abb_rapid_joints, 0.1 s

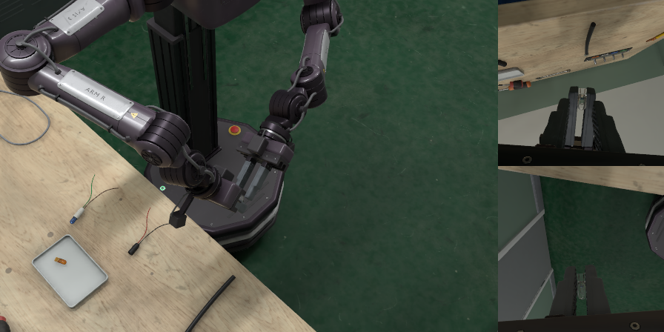R joints 95 89 -102 108 -59 16 11, 452 -353 128, 26 43 -87, -93 -12 -34, 9. L joints 31 -6 -56 82 -30 -25 7, 443 -324 141, 24 -90 -37, 94 11 34, 24. Torso joints 768. Camera 854 -784 1142, -37 42 -83, 72 69 3
T_ROB_R: MoveAbsJ [94.7,89.4,-102.0,108.3,-59.4,16.4,10.5], vmax, fine, tool0;
T_ROB_R: g_MoveTo 8.8;
T_ROB_L: MoveAbsJ [31.0,-6.1,-56.0,81.6,-30.3,-24.8,7.2], vmax, fine, tool0;
T_ROB_L: g_MoveTo 23.9;
Set_torso [767.5];

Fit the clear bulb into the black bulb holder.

T_ROB_R: g_MoveTo 6.0;
T_ROB_L: MoveAbsJ [31.6,-7.1,-56.0,79.9,-30.3,-24.6,7.3], vmax, fine, tool0;
